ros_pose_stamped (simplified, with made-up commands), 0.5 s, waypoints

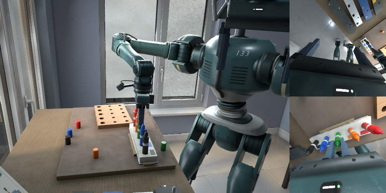R 384 -183 126, 1 0 -100, -66 -76 -1, 19. L 507 226 424, 0 0 -100, 0 -100 0, 110. Base. Camera 950 371 509, -68 -65 -34, -70 71 4
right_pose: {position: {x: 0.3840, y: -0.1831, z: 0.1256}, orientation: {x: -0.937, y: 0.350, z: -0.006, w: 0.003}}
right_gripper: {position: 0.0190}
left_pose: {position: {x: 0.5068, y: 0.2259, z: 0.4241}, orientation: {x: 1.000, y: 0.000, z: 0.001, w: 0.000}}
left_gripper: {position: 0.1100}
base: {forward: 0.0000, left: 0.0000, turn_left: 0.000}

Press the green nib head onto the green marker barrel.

right_pose: {position: {x: 0.3841, y: -0.1850, z: 0.1025}, orientation: {x: -0.936, y: 0.351, z: -0.003, w: -0.001}}
right_gripper: {position: 0.0131}
left_pose: {position: {x: 0.5078, y: 0.2255, z: 0.4238}, orientation: {x: 1.000, y: 0.001, z: 0.000, w: 0.000}}
base: {forward: 0.0001, left: 0.0002, turn_left: 0.000}
